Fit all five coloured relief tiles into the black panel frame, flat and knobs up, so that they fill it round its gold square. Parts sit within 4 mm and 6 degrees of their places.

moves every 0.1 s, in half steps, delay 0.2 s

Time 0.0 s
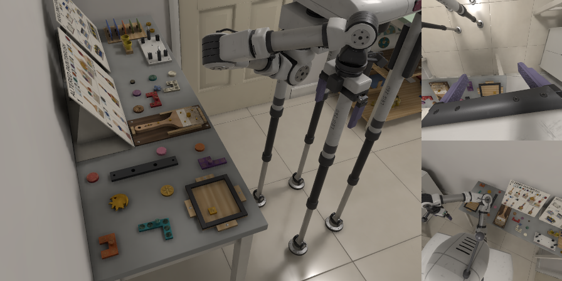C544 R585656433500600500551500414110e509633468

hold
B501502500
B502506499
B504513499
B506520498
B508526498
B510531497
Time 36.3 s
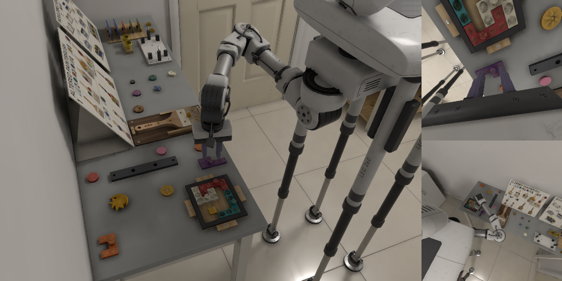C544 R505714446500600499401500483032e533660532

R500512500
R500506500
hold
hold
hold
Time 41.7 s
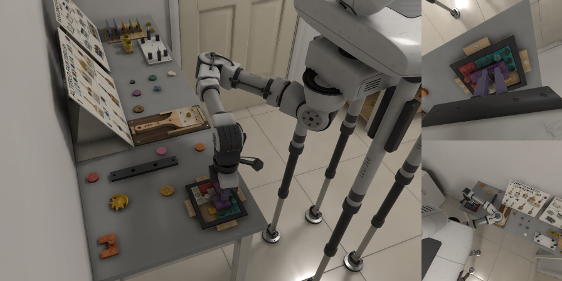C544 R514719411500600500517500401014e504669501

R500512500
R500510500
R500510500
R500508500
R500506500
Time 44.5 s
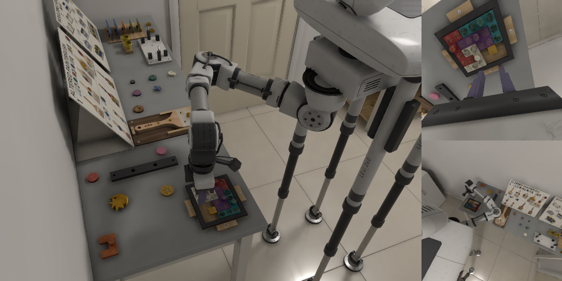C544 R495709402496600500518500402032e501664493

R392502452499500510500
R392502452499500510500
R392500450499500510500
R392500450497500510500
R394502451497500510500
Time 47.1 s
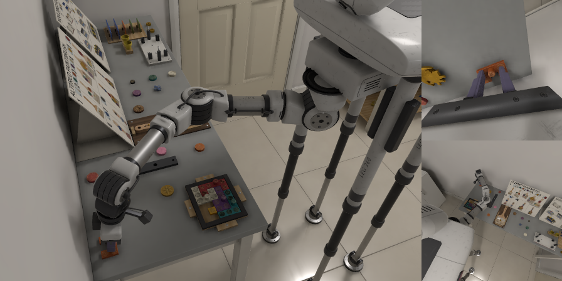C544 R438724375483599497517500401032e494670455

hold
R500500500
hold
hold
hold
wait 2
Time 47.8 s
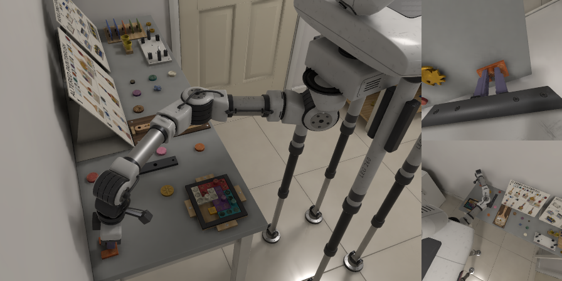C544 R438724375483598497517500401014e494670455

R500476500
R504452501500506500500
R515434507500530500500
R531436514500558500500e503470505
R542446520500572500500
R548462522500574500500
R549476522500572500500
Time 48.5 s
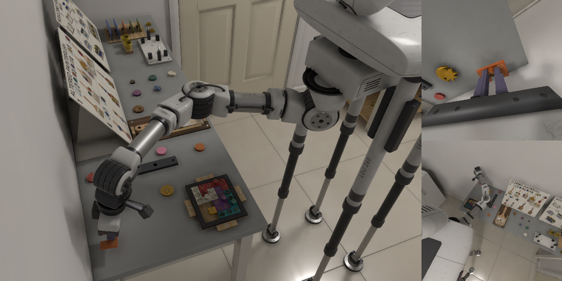C544 R441713377483598500497500400014e494664456

R551486523501572498500
R551494523501572498500
R549498522500572500500e504476514
R550500521500572500500e506470515
R550498521500572500500e506474515
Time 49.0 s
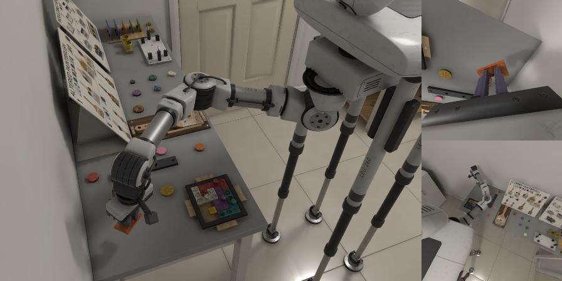C544 R454707382486599511438500422014e495660460

R548500520501572498500e508466513
R546500519501572498500e510466516
R549498518500572500500
R549500518500572500500
R547500517500574500500
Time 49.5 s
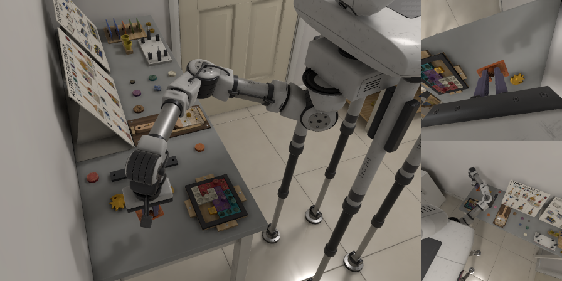C544 R466707388496598517403500474014e497652464

R548500516500574500500
R549500516500572500500
R551500517500570500500
R551500519500572500500
R553500517498572499500e508500540
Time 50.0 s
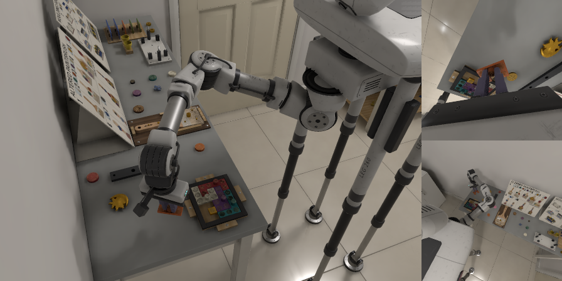C544 R479707392506598516407500537014e498649471

R555502518498572499500e509502545
R557506519501572498500
R556512521501568498500
R555520520500562500500
R539530515500546500500
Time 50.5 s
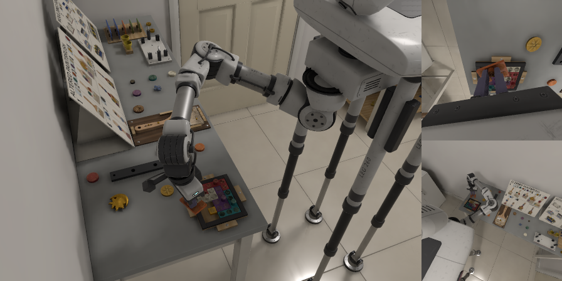C544 R493707397514599509448500585014e501647481

R525534508501530498500
R512530502501514498500
R504524501
R500516500
R498510499
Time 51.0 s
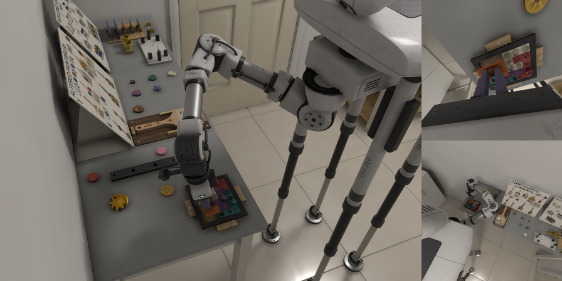C544 R502714400517598504481500598014e503647488

hold
R500502500
hold
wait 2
R500506500
R500512500500502500500
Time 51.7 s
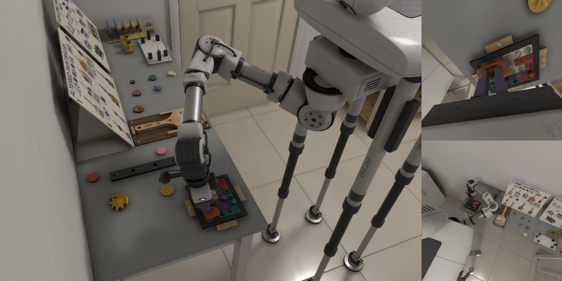C544 R502717400517598504481500598014e503648488

R500518500
R500518500
R500516500
R500512500
R500510500
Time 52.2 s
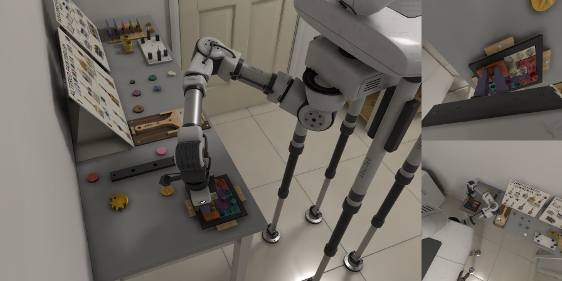C544 R502720400517598503482500598014e502649488

R500510500
R502508501
R502506501
hold
hold
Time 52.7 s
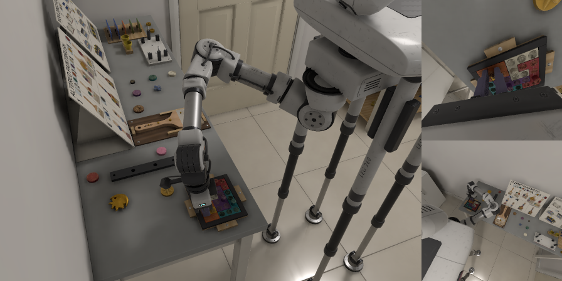C544 R502723400517598504482500598014e502650487

R500502500500500500500
R500500500500500500510
R500500500500500500507
hold
hold
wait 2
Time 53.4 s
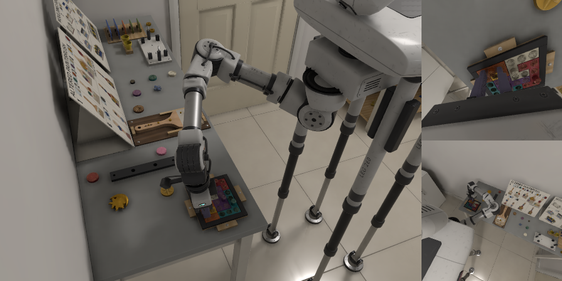C544 R502723400517598503482500598024e502650488

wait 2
R500480500
R500458500
R499432502
R499418502499500502540e513470504
R498410499499500508540e508488509
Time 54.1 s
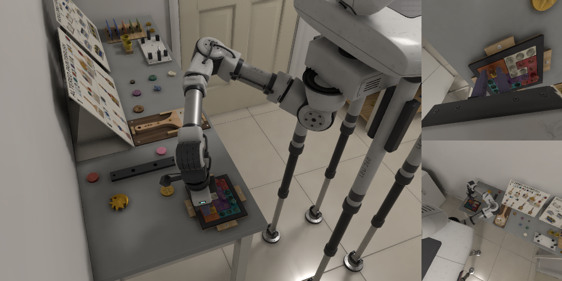C544 R502719400517598503482500598021e502649488

R496410499498500514540e508488507
R494422498496500518540e506488506
R494436498498500518540e503494503
R496458499497500516540e501498503
R496474499498500512540
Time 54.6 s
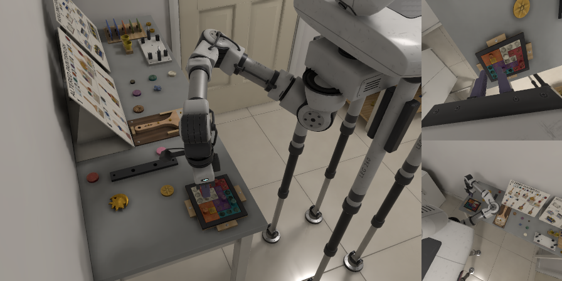C544 R501697400509600501482500598030e505643490

R497486501500500506531
hold
hold
R500500500
hold
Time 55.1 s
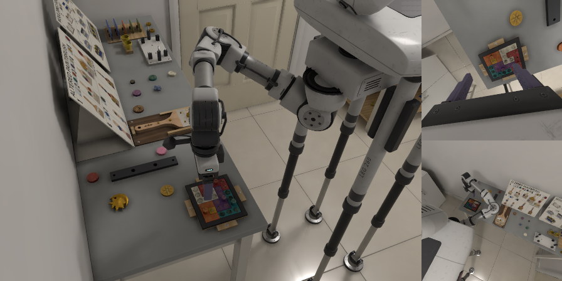C544 R500691400500600500482500598090e506642490

hold
hold
hold
hold
hold
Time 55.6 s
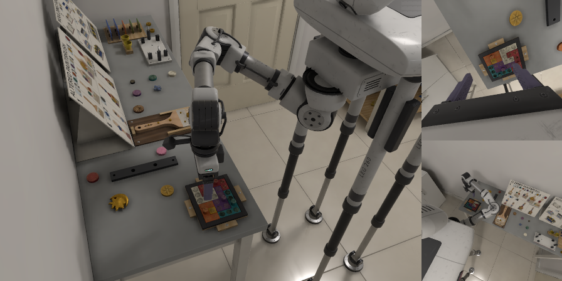C544 R500691400500600500482500598090e506642490

hold
hold
hold
hold
hold
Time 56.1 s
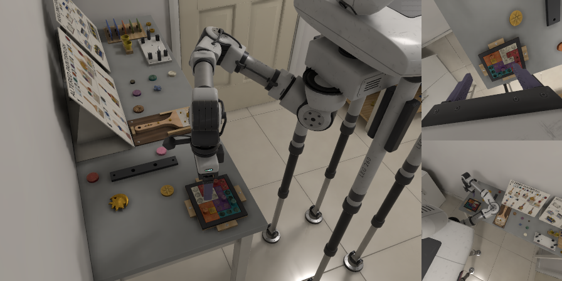C544 R500691400500600500482500598090e506642490

done
